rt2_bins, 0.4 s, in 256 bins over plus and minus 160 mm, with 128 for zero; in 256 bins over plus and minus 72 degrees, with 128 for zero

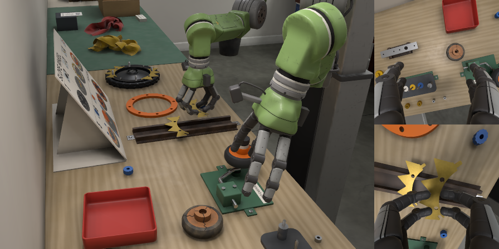R 331 13 881, 0 0 -100, -97 -26 0, 16, tips 18 -18 130, 18 14 131, -18 14 131, -18 -17 131. L 399 528 1030, 32 -1 -95, -26 -96 -8, 126, tips 18 74 147, 18 -74 147, -18 -74 147, -18 74 147. Base. Camera 677 1061 1438, -25 -84 -48, -96 28 1

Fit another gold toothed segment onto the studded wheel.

0 150 68 138 127 128 154 252 128 128 128 128 128 128 128 128 128 128 128 128 128 128 128 128 128 128 0 128 128 128 128 128 128 128 128 128 128 128 128 128 128 128
